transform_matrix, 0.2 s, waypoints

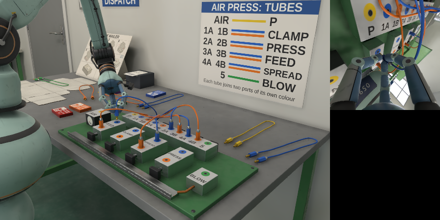R 292 -129 76, -45 -62 -64, -47 -44 76, 8, tips 0 -16 147, 11 1 145, -9 3 144. Base. Camera -382 -778 406, 78 52 -34, 55 -83 0
matrix: 0.756 -0.471 -0.455 0.292 -0.648 -0.443 -0.619 -0.129 0.090 0.763 -0.640 0.076; gripper: 0.008; thumb: 0.000 -0.016 0.147; index: 0.011 0.001 0.145; middle: -0.009 0.003 0.144
base: 0.000 0.000 0.000

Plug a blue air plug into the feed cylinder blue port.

matrix: 0.756 -0.475 -0.451 0.293 -0.648 -0.448 -0.616 -0.129 0.090 0.758 -0.646 0.071; gripper: 0.000; index: -0.003 0.000 0.138; middle: 0.005 0.000 0.136
